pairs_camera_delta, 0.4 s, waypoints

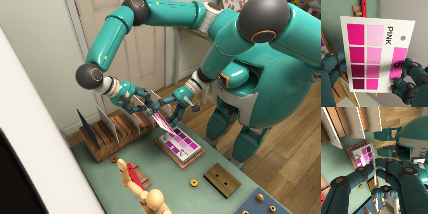R -56 -5 711, 59 33 73, 65 -73 -19, 2, tips 0 -10 145, 12 9 147, -12 9 147. L 1 43 720, -71 70 13, -53 -40 -75, 100, tips 0 61 146, 12 -56 146, -12 -56 146. Base. Camera 1472, -1 -73 -68

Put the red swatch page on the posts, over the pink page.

R: position x=+7 y=-67 z=+113 rotation rx=-13.0 ry=-17.5 rz=+11.5 grip=+12 thumb thumb_x=+0 thumb_y=-6 thumb_z=+0 index index_x=+0 index_y=+6 index_z=+0 middle middle_x=+0 middle_y=+6 middle_z=+0 | L: position x=+45 y=+29 z=+31 rotation rx=+14.5 ry=+11.0 rz=-19.7 grip=-15 thumb thumb_x=+0 thumb_y=-6 thumb_z=+1 index index_x=+0 index_y=+5 index_z=+0 middle middle_x=+0 middle_y=+5 middle_z=+0
